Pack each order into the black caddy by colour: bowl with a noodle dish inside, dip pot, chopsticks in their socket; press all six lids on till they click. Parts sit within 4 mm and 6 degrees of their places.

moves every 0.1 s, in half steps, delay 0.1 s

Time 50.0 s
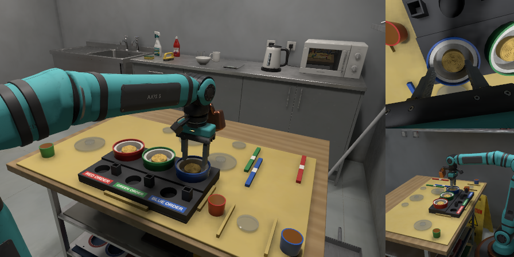C524 R502606427500600500411500545058

R583486404
R591496397499500498508
R594502394499500498500
R596504393
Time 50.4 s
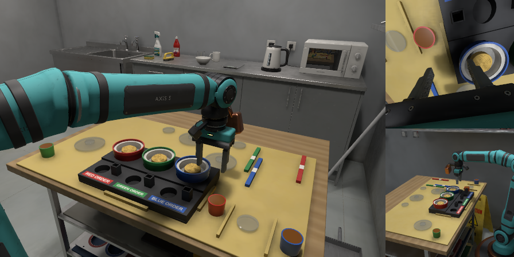C524 R515604412500600500411499545066

R595504391
R594504394
R594504394
R594504394
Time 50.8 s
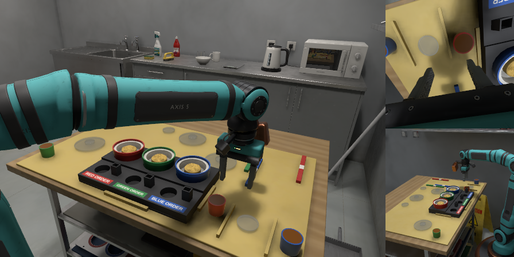C524 R531605395500600501411499545066

R595506391
R595508391
R592514394
R587520402
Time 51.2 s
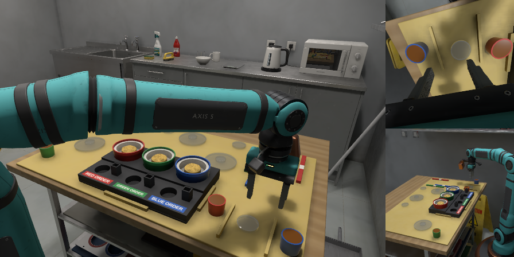C524 R546606378500600501411499545066

R570530421
R548534444
R525528469
hold
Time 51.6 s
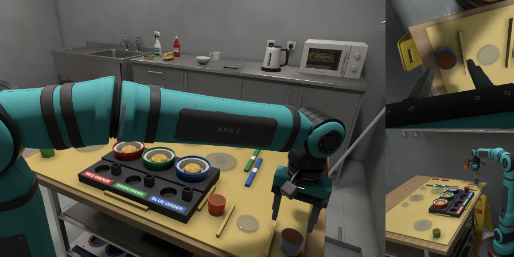C524 R558611365500600500411499545066

hold
hold
R499498498
hold
